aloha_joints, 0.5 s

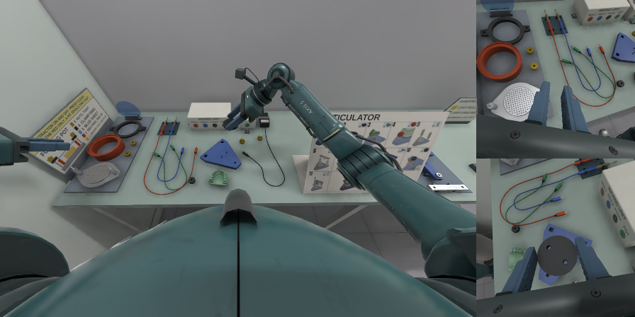R joints 57 13 -44 75 -102 81 -44, 546 27 188, 3 69 -73, 100 -5 -1, 52. L joints -40 62 56 113 -87 69 -26, 392 474 232, 64 -29 -71, -42 -91 0, 17. Torso joints 462. Base. Head 0 52. Camera 104 0 543, 62 0 -79, 0 -100 0
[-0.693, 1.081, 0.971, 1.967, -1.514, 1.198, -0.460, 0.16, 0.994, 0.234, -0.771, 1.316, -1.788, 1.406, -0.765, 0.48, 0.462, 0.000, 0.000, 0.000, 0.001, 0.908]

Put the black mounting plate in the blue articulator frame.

[-0.693, 1.081, 0.971, 1.967, -1.514, 1.198, -0.460, 0.16, 0.948, 0.106, -0.853, 1.001, -1.715, 1.375, -1.202, 0.37, 0.462, 0.000, 0.000, 0.000, 0.001, 0.908]
